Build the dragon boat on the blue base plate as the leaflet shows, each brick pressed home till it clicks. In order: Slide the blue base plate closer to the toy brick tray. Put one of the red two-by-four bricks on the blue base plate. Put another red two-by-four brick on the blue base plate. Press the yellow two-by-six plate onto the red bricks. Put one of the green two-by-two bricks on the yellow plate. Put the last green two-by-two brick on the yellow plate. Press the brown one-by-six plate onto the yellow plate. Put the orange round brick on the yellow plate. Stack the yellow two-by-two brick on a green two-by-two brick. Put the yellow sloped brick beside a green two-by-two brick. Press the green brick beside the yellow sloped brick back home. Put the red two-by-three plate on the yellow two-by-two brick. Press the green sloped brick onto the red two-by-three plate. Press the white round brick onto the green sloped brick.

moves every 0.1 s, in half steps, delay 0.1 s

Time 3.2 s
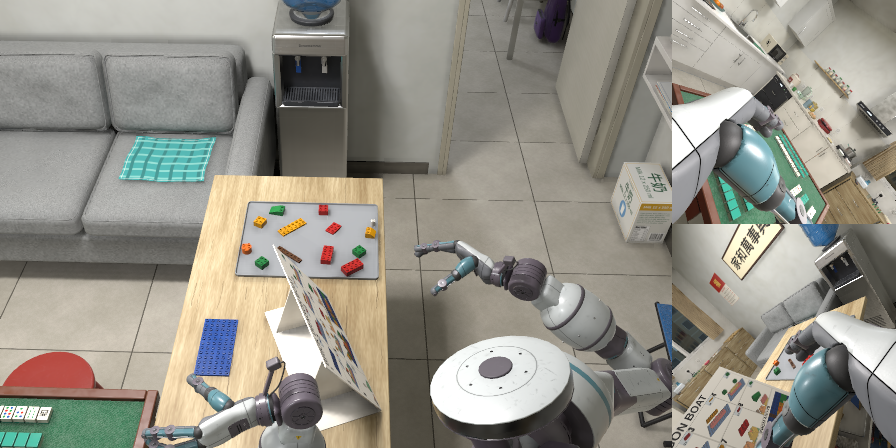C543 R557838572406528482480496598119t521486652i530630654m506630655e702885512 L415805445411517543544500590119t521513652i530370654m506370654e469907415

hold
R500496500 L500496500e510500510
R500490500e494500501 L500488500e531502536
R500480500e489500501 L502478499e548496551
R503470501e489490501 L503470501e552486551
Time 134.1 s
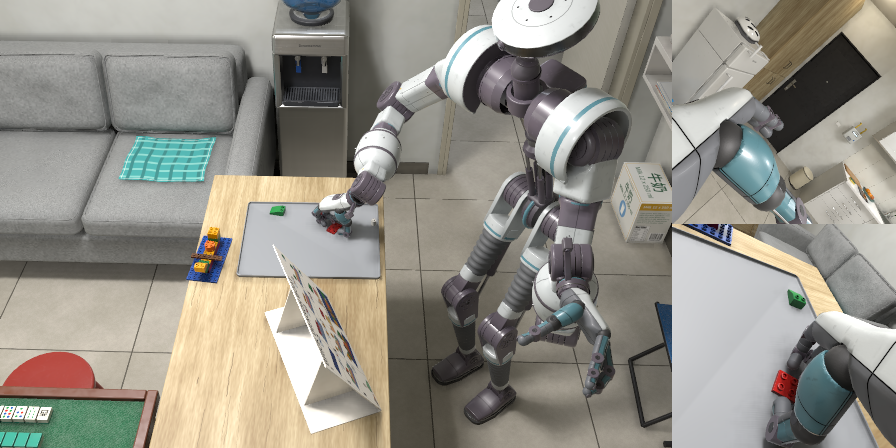C543 R493900673500600500419500558023t524528633i525589634m509554592e550840768 L599771449430516431430500571119t521514652i530370654m506370654e643867550

Rt500504500i500496501
Ri500496501
Ri501496501
Rt500502500i501496501
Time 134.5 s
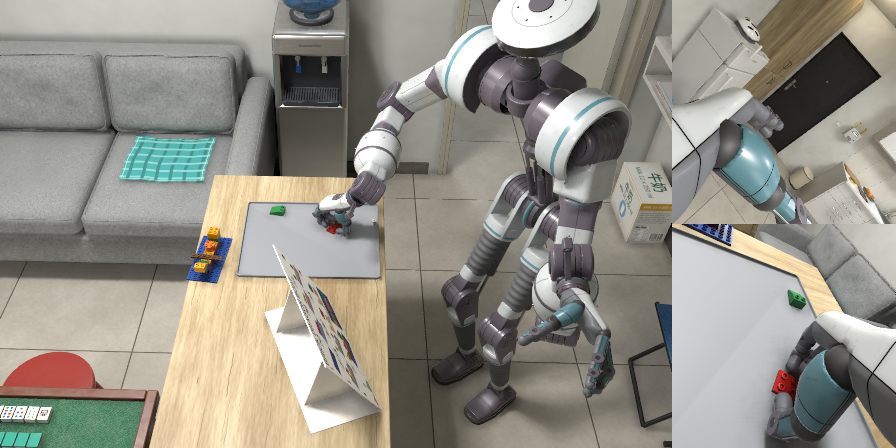C543 R493900673500600500419500558017t524532633i526584634m509554592e550840768 L599771449430516431430500571119t521514652i530370654m506370654e642867550

Rt500503500i501496501
Rt500503500i500496501
Rt500499500i499501501
Rt500500499i500499500m500500499
R501506502t500502498i500498499m500500497
Rt500502499m500499496
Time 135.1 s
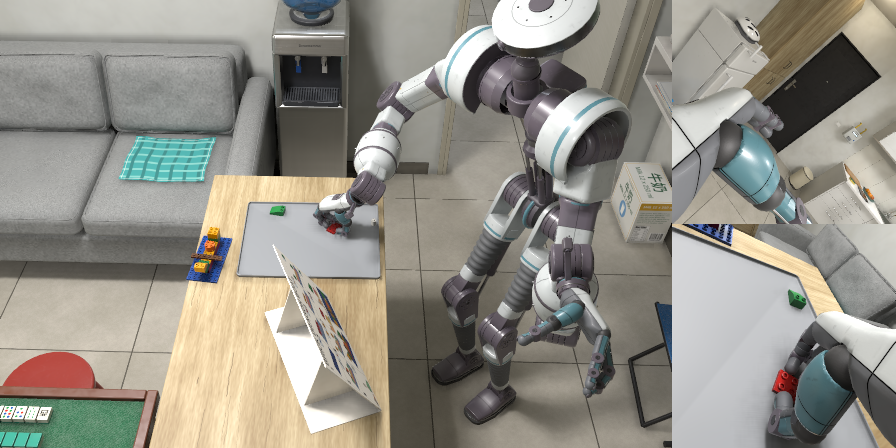C543 R493900673500600500418500558013t524533633i526581634m509554591e550840768 L599771449430516431430500571119t521514652i530370654m506370654e643867550

Rt500503500i500497500m500500496
Rm500500496
Rm500500496
Rm500500497
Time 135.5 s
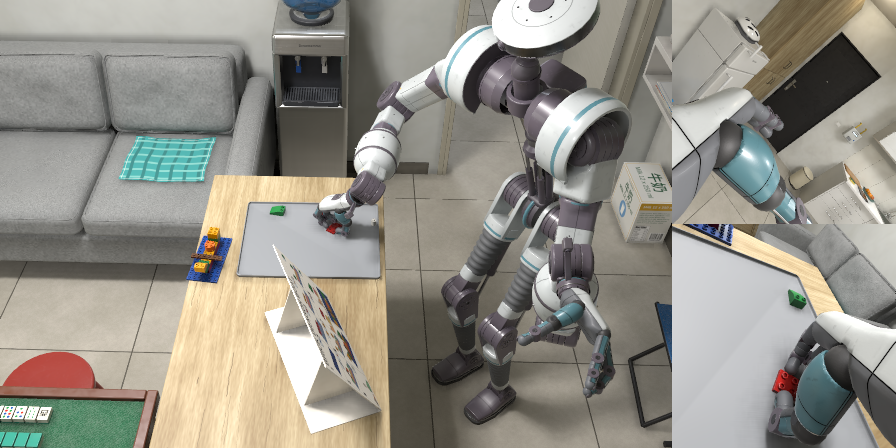C543 R493900673500600500418500558013t524534633i526580634m509554587e550840768 L599771449430516431430500571119t521514652i530370654m506370654e642867550

R503504501
R503498501
R500488500t500502499m500501499
R495474498t500503499i501496499e486490503
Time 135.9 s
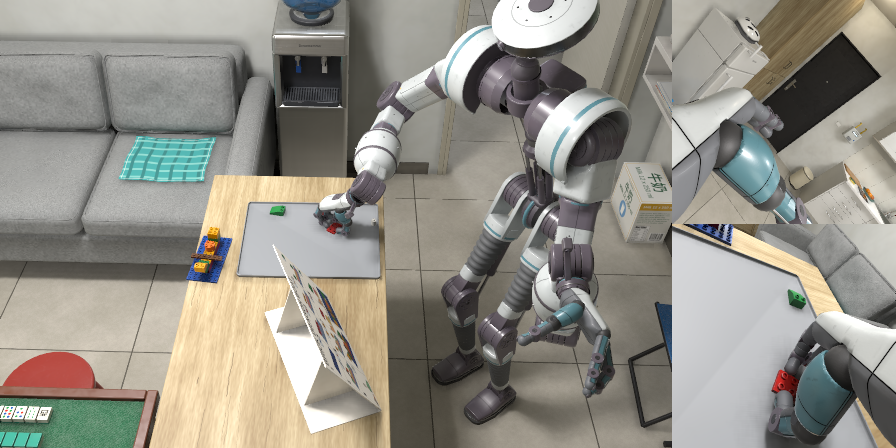C543 R493899673501600500418501558013t524534633i526580635m509554584e549840768 L599771449430516431430500571119t521514652i530370654m506370654e642867550

R487464498500498500500t500504499m500501499
R470462495500496500500t500505498i501495498m500501498
R452462491500496500500m500501497
R434464487500492500500
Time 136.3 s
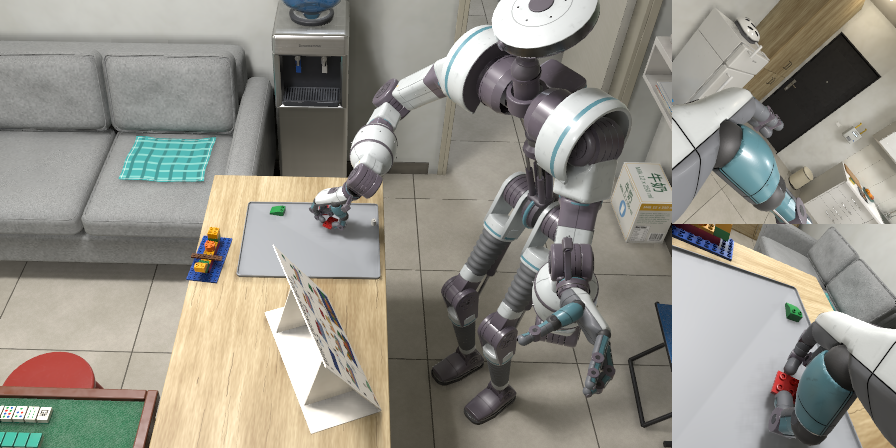C543 R487891672500600500417500556013t524534634i526580635m509556582e544838767 L599771449430516431430500571119t521514652i530370654m506370654e642867550

R420470486500488500500m500500497e455482488
R410476485500486500500e454480486
R404480481500484500500e457482482
R402482482498484501500e459484479
